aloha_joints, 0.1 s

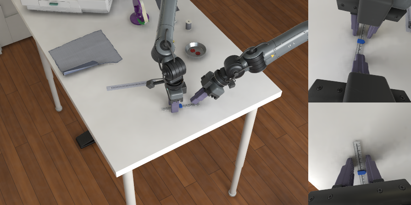R joints 32 -7 -38 40 -37 -65 -69, 484 3 12, 0 0 -100, -64 -77 0, 30. L joints -3 21 -40 86 -9 -25 15, 417 57 20, 53 -44 -72, -64 -77 0, 0. Torso joints 786. Base. Camera 1391 640 1363, -50 -40 -77, -61 79 -2
[-0.054, 0.367, -0.690, 1.496, -0.162, -0.439, 0.268, 0.00, 0.559, -0.113, -0.670, 0.699, -0.652, -1.132, -1.206, 0.32, 0.786, 0.000, 0.000, 0.000]

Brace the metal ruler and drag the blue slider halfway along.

[-0.054, 0.365, -0.693, 1.487, -0.160, -0.442, 0.266, 0.00, 0.552, -0.108, -0.672, 0.708, -0.651, -1.123, -1.206, 0.24, 0.786, 0.000, 0.000, 0.000]
